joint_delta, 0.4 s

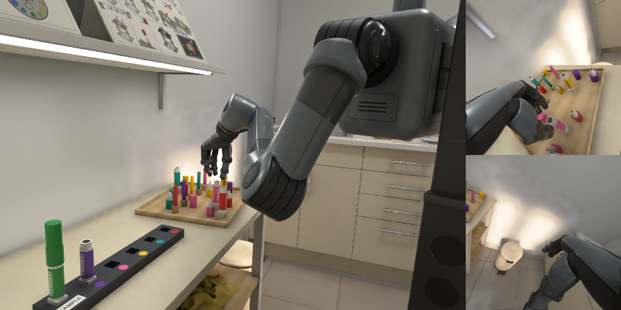R joints 48 147 -79 130 -48 22 159, 380 -424 282, 0 -1 -100, 100 -1 0, 96, tips 17 -13 122, 29 106 123, 6 107 125, -18 107 121. L joints 1 35 -31 131 9 -81 39, 476 160 123, 0 0 -100, -99 11 0, 33, tips 16 -22 123, 26 -71 125, 6 -71 124, -13 -40 67. Torso joints 685. Base. Camera -230 813 358, 69 -70 -18, -71 -71 4

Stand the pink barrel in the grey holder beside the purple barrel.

L471495479454467568503501t500500500i500500500m500499500r500500500 B500500500
